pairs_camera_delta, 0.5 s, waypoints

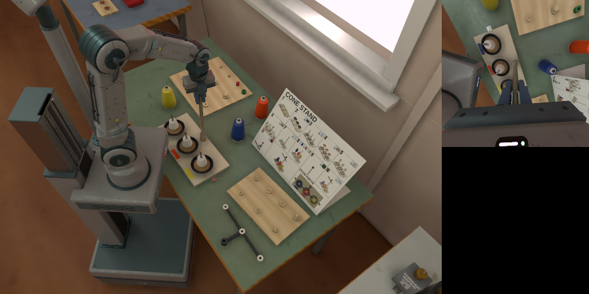R -79 -183 1305, 0 57 82, 94 -29 20, 15. Base. Camera 1236, 0 -58 -82

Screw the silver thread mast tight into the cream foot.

position x=+0 y=+0 z=+0 rotation rx=+0.0 ry=-1.5 rz=-2.2 grip=+15 | base forward=+0 left=+0 turn_left=+0.0
